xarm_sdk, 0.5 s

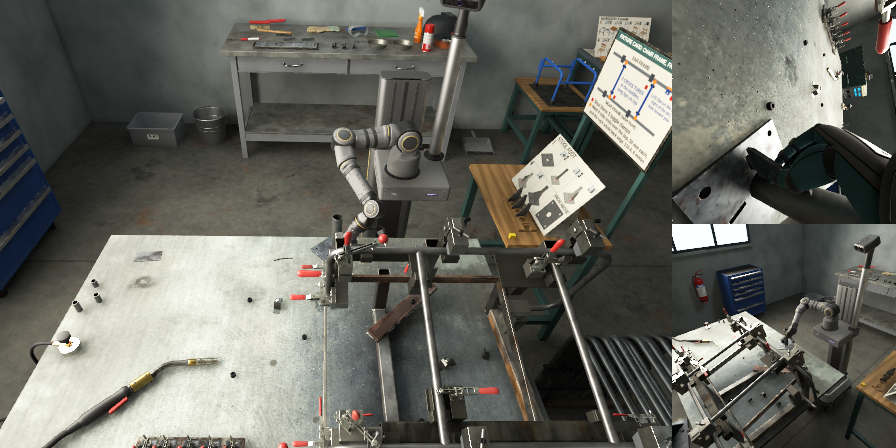R 369 -250 61, -44 -20 -88, 68 -71 -17, 0, tips 13 32 105, 18 45 103, 4 44 102. Base. Camera 1550 -329 1198, -76 3 -66, 1 100 3
arm.set_servo_cartesian([369.5, -249.8, 60.5, -168.8, 26.7, 48.6])
arm.set_gripper_position(0)
arm.move_thumb(13.1, 32.0, 104.8)
arm.move_index(17.6, 44.9, 103.4)
arm.move_middle(4.1, 43.9, 101.8)
base.move(0.0, 0.0, 0.0)

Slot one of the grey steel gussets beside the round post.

arm.set_servo_cartesian([369.1, -249.9, 52.1, -168.8, 27.3, 48.6])
arm.move_thumb(13.2, 46.0, 99.7)
arm.move_index(17.1, 37.8, 100.2)
arm.move_middle(4.2, 37.2, 97.9)
base.move(0.1, 0.0, 0.0)
